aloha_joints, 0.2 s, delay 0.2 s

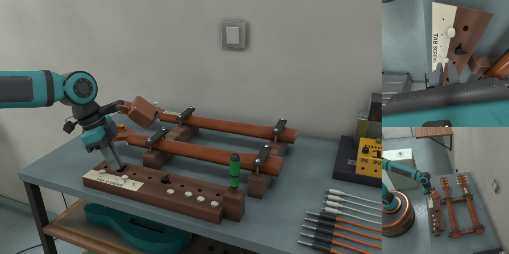R joints 27 -3 106 -15 64 51, 584 -325 79, 9 -31 -95, 95 30 -1, 13. Base. Camera -72 -845 555, 83 37 -42, 39 -92 -4
[0.470, -0.047, 1.852, -0.265, 1.117, 0.882, 0.12, 0.000, 0.000, 0.000]

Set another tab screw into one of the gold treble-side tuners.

[0.491, -0.056, 1.901, -0.259, 1.067, 0.843, 0.12, 0.000, 0.000, 0.000]
